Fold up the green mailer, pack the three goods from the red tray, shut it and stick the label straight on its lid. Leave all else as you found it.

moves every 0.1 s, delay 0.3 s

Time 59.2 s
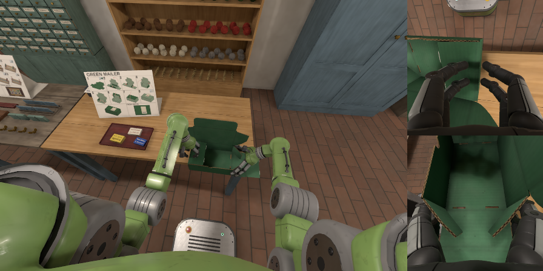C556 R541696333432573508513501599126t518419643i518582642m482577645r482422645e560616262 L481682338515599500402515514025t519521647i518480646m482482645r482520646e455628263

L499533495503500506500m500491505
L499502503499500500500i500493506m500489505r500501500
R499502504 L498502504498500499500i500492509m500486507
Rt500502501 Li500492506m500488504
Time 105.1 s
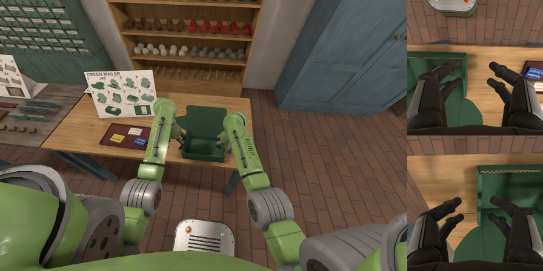C556 R531678348501598519401499510052t518468646i518535647m482533647r482469647e544617260 L461667343498600500401498511050t518533647i518467647m482467647r482533647e454619267

R563487473499494504500e517504486
R562487474499493504500
R561487475498493504500
R548491480498495502500
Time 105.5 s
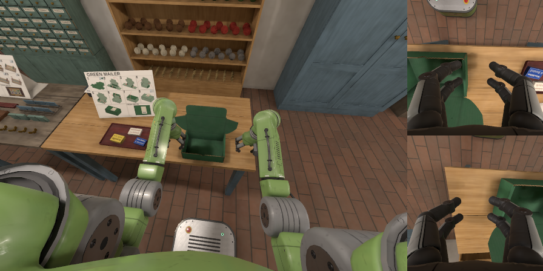C556 R552670339494599513400493502050t518467646i518533647m482533647r482467647e551616254 L461667343498600500401498511050t518533647i518467647m482467647r482533647e454619267

R524496489
hold
R500499498500500500500
hold
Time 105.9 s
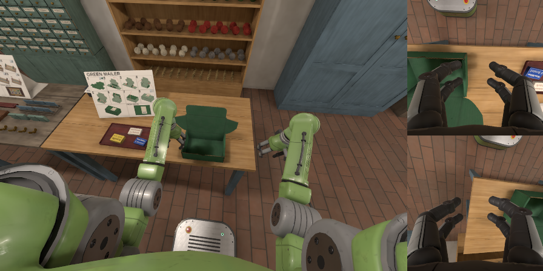C556 R576665329487599510401487493050t518467646i518533647m482533647r482467647e557614251 L461667343498600500401498511050t518533647i518467647m482467647r482533647e454618267

hold
B503503500
B512512500
B522522500
